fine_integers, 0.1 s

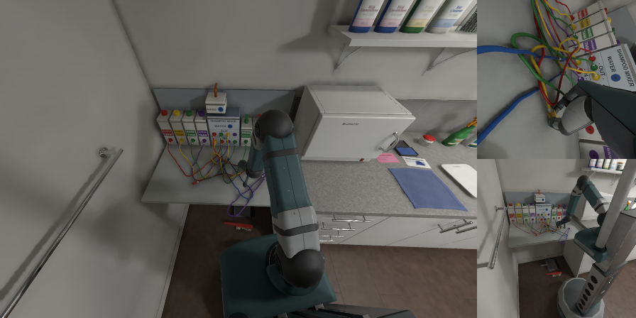R 597 5 863, 28 -38 -88, 84 54 4, 0, tips 12 38 123, 15 62 125, 7 44 64. Base. Head -10 49. Camera 16 160 1661, 64 -11 -76, -17 -99 0
59743,511,86330,12994,23421,-2767,0,1236,3828,12315,1534,6244,12458,680,4376,6367,0,0,0,-1689,8609

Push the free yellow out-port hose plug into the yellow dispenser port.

59734,214,86468,13057,23460,-2841,0,1840,6534,11098,2031,3552,11328,680,4477,6287,-4,0,-1,-1712,8611
